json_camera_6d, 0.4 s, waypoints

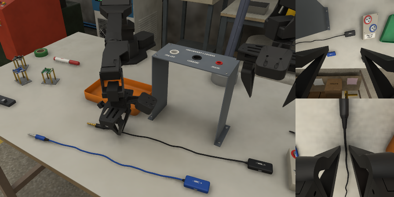R -81 96 751, 6 80 60, 31 -58 75, 17. L 257 -2 534, 3 82 57, 83 30 -47, 66. Camera 531, -1 -81 -59
{"right": {"position": [-0.081, 0.096, 0.751], "rotation": [-0.950, -0.142, 0.278, 0.307, -0.583, 0.753], "gripper": 0.017}, "left": {"position": [0.257, -0.002, 0.534], "rotation": [0.558, -0.484, 0.674, 0.829, 0.299, -0.472], "gripper": 0.066}}

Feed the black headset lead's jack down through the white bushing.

{"right": {"position": [-0.082, 0.098, 0.749], "rotation": [-0.950, -0.140, 0.278, 0.307, -0.574, 0.759], "gripper": 0.000}, "left": {"position": [0.257, -0.002, 0.534], "rotation": [0.559, -0.484, 0.673, 0.829, 0.299, -0.473], "gripper": 0.066}}
